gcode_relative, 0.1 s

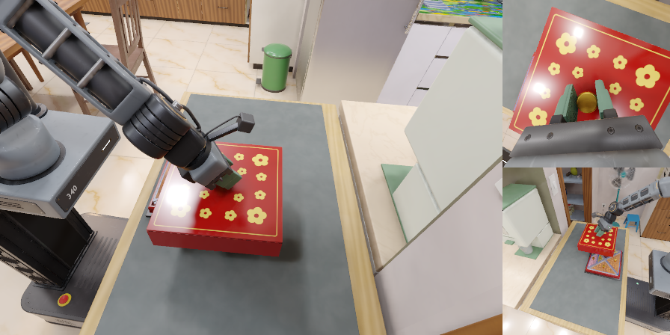R 570 -39 186, 46 32 -83, 58 -81 1, 31. Camera 647 -380 599, -6 66 -75, 99 14 5

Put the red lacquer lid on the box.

G91 G1 X-14.0 Y19.2 Z-1.1 A0.0 B0.0 C0.0 S0.0
